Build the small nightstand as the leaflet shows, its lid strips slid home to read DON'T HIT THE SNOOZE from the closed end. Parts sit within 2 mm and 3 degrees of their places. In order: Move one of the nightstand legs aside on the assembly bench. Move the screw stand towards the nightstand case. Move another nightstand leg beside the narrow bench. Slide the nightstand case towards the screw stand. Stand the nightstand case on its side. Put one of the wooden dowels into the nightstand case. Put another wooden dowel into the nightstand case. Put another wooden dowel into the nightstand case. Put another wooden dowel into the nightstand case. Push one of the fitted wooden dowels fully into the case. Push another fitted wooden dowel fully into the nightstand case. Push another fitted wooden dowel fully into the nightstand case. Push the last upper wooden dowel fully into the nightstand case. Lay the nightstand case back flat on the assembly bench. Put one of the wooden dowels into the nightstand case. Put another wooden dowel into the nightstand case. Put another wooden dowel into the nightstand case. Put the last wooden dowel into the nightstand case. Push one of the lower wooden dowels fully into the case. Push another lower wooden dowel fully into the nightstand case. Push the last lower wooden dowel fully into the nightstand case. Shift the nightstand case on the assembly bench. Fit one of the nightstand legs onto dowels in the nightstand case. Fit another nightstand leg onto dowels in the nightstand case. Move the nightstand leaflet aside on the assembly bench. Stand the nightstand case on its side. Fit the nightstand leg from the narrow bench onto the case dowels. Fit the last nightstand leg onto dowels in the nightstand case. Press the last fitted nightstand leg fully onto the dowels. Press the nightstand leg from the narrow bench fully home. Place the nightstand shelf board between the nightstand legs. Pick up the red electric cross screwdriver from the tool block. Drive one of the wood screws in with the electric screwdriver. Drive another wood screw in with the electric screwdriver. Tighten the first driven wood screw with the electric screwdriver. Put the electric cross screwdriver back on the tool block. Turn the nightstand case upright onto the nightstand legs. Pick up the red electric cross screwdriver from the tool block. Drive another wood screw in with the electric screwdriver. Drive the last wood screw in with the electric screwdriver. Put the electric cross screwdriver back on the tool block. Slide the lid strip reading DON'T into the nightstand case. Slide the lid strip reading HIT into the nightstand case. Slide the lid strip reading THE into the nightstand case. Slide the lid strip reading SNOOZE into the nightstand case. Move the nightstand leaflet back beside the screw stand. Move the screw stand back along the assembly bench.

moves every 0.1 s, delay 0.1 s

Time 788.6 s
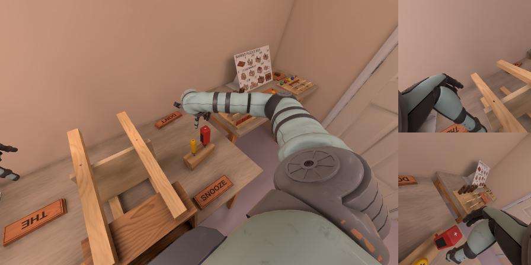C547 R506630389497600500564502577063t513501605i518577605m503577605e559572341 L388582302530592526564501423060t513510603i513412604m505464562e370549200 E463545

R513512509500510496500
R507506504500506498500
hold
hold
hold
hold
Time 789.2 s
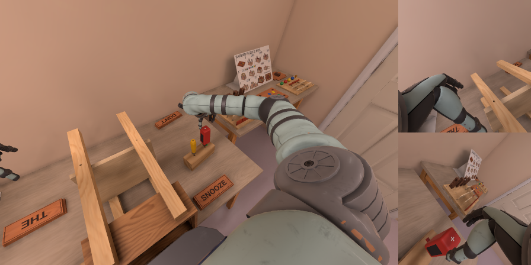C547 R509634392501600499572500570063t513501605i518577605m503577605e557573341 L388582302530592526564501423060t513510603i513412604m505464562e370549200 E463545

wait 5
R500498499
hold
hold
R500505498501505500500
R499512497502511500500
R499524497501511500500
R500533497501509500500
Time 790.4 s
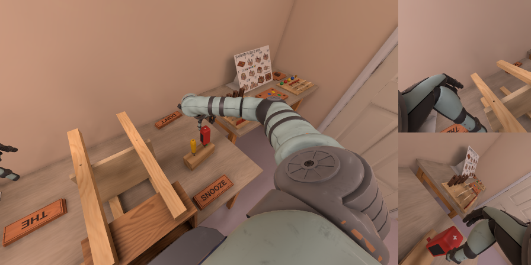C547 R509637392500600501577499564063t513501605i518577605m503577605e554575341 L388582302530592526564501423060t513510603i513412604m505464562e370549200 E463545

R501530498501505500500
R501522499501502500500
R501516499
R501512499
R500506499
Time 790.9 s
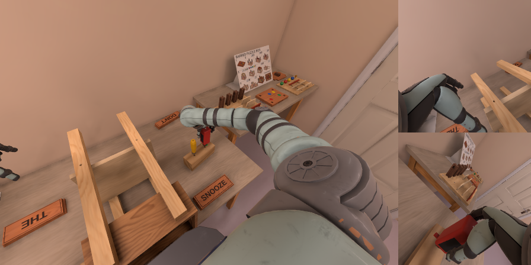C547 R509651391501600502582498557063t513501605i518577605m503577605e549583339 L388582302530592526564501423060t513510603i513412604m505464562e370549200 E463545

hold
hold
R501498499t500503500i500497500m500497500
Rt500505500i500495500m500495500
Ri500495500m500495500
Rt500505500i500495500m500495500
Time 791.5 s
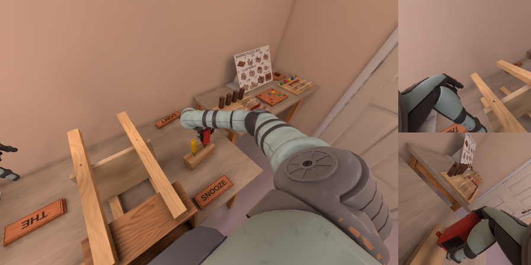C547 R509653391501600502582498557058t513504605i518575605m504575605e548584339 L388582302530592526564501423060t513510603i513412604m505464562e370549200 E463545

Rt500504500i500495500m500495500
Rt500504500i500495500m500495500
Rt500504500i500495500m500495500
Rt500504500i500495500m500495500
Rt500504500i500499500m499500500
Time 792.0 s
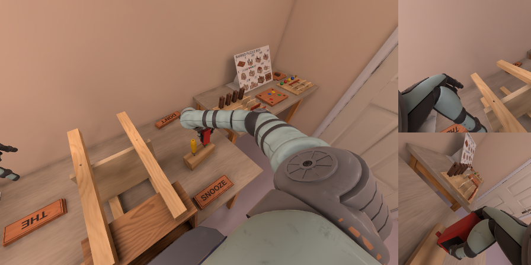C547 R509653391501600502582498557045t513510605i518567605m504567605e548584339 L388582302530592526564501423060t513510603i513412604m505464562e370549200 E463545

Rt500504500i500501500m500501500
Rt500504500
Rt500504500
Rt500504500
Rt500505499i500495499m500497499
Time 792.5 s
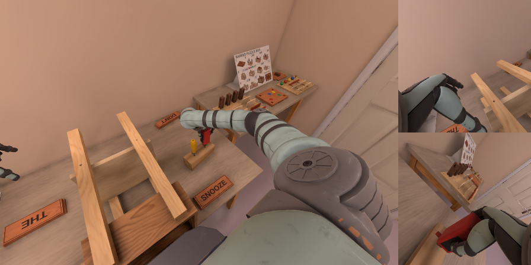C547 R509653391501600502582498557040t513515605i518568605m503568605e548584339 L388582302530592526564501423060t513510603i513412604m505464562e370549200 E463545

Rt501512498i500490499m500494499
Rt501518495i500487498m500492498
Rt501518496m500493499
Rt501519496i499487498m500492499
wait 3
R500489499
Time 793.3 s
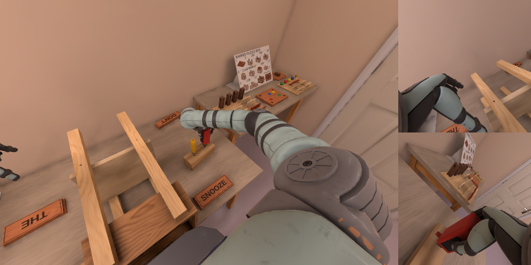C547 R509653391501600502582498557036t513516604i517565605m503566605e548584339 L388582302530592526564501423060t513510603i513412604m505464562e370549200 E463545

R500479499
R500474499
R501472499
R501472499
R501473499
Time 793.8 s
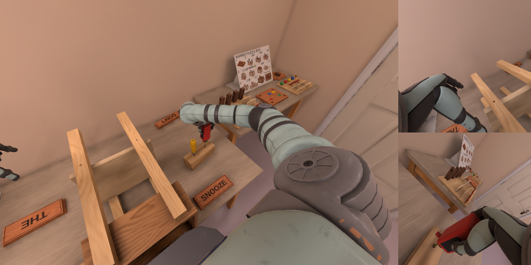C547 R509644391501600502582498557036t513516605i517565605m503566605e551580340 L388582302530592526564501423060t513510603i513412604m505464562e370549200 E463545

R500475499
R500478499
R500486498
hold
hold
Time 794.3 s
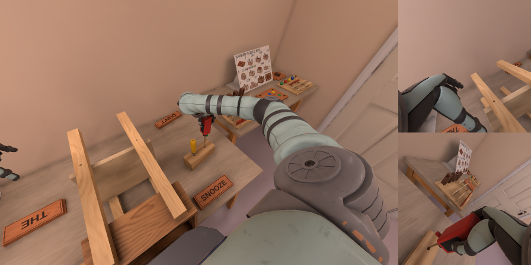C547 R509633391501600502582498557036t513516605i517565605m503566606e553574341 L388582302530592526564501423060t513510603i513412604m505464562e370549200 E463545

hold
R502480500500495500500 L500497499
R503462501500490500500 L500496499
R501451498499487500500 L501494498
R497446495499485500500 L501494498
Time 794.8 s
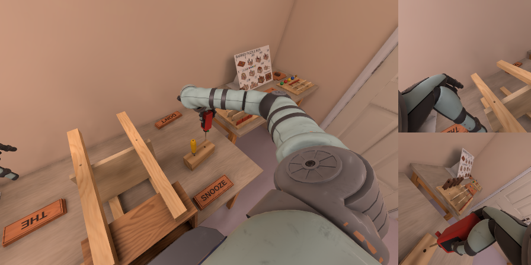C547 R509620391500600501574499567036t513516605i517565605m503566606e559568342 L388581302530592526564501423060t513510603i513412604m505464562e370549200 E463545

R491446491500484500500 L501494498
R486447487500483500500 L500494498
R480450483500483499500 L500494498
R475453480500483500500 L500493499
R472458476499483500500 L500492499
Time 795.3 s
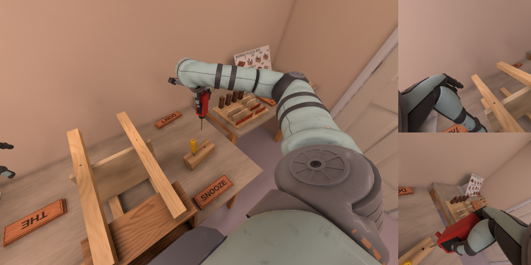C547 R502596386501600502552498585036t513516605i517565605m503566606e561557343 L388579302530592526564501423060t513510603i513412604m505464562e370548200 E463545

R469462473499483500500 L500492498
R466466471499483500500 L500491498
R464469470499484500500e478480504 L501491498
R463472469500484500500e476479503 L501491498
R462474468500484500500e473479502 L500491499e499497501
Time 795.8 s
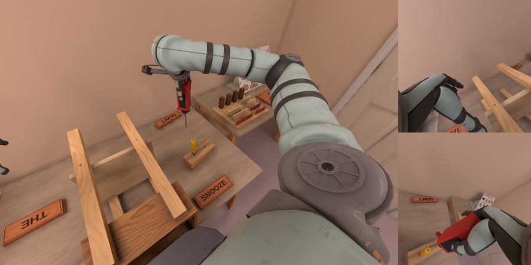C547 R484578371500600501523499597036t513516605i517565605m503566606e554546345 L388575302530592526564501423060t513510603i513412604m505464562e370546200 E463545

R461477467499485500500e470483501 L500491499e500499502
R461481467499485500500 L501493498
R460480467500485501500 L501490499
R461484466499486501500 L501492499
R461485467499486501500e463500496 L501492499
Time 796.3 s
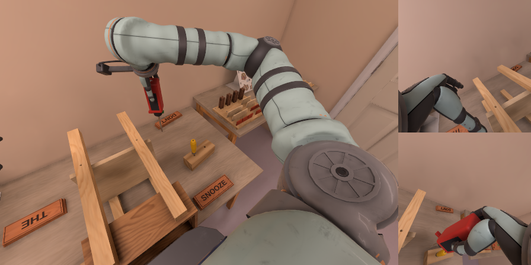C547 R462568354500600501494499600036t513516605i517565605m503566606e537537345 L388571302530592526564501423060t513510603i513412604m505464562e371544201 E463545

R460486467500485501500 L501493499
R459487466500485501500 L501493499
R460488466500485500500e460503489 L502493499
R460489466500484500500e460508487 L502493499
R460490466499484501500e461509486 L502494499
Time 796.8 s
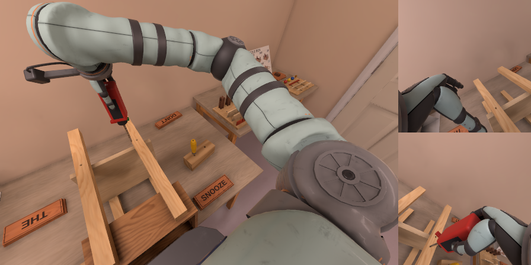C547 R439562336501600500466500594036t513516605i517565605m503566606e516537341 L388568302530592526564501423060t513510603i513412604m505464562e371543201 E463545

R460492466499484501500e461513482 L502495499
R460492467500483501500e463515480 L502494499
R462493469500482501500e465514478 L502494499
R465493471500482501500 L502494499
R473495477500485502500 L502495500
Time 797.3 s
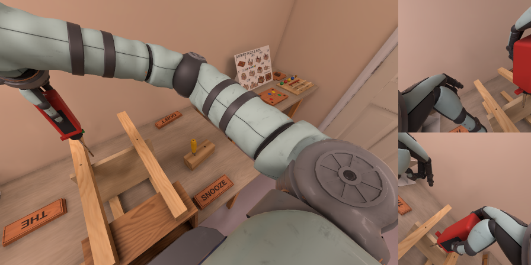C547 R416558318501600499438501578036t513516605i517565605m503566606e495541331 L388565301530592526564501423060t513510603i513412604m505464562e371541201 E463545

R482496485500488502500 L502496500
R492497493
R500498498500498501500
hold
hold
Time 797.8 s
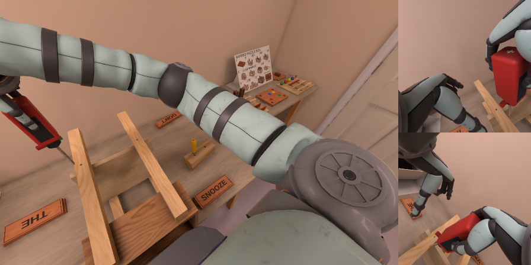C547 R409558312500600500427500569036t513516605i517565605m503566606e488544325 L388565302530592526564501423060t513510603i513412604m505464562e371541202 E463545

R502497500
hold
B498502504
B494506517
B488512533
B482518548
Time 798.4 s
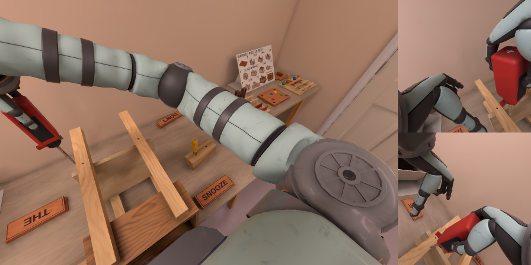C547 R409558312500600499427501569036t513516605i517565605m503566606e486544322 L388565301530592525564501423060t513510603i513412604m505464562e371541196 E463545

B477523559
B475524565
B475524564
B477522559
L505498505499500500500 B481518548
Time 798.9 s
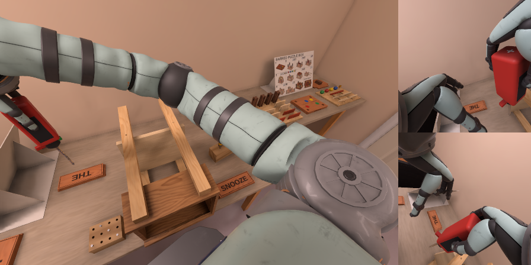C547 R409558312500600500427500569036t513516605i517565605m503566606e489544326 L389565301530592526564501423060t513510603i513412604m505464562e373541202 E463545

B488512533
B495505515
hold
hold
hold
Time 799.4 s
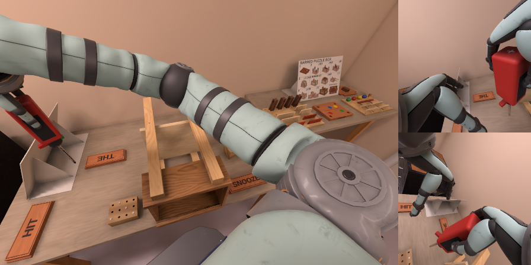C547 R409558314500600500427500569036t513516605i517565605m503566606e489545327 L389564303530592526564501423060t513510603i513412604m505464562e371541204 E463545

hold
hold
hold
hold
hold
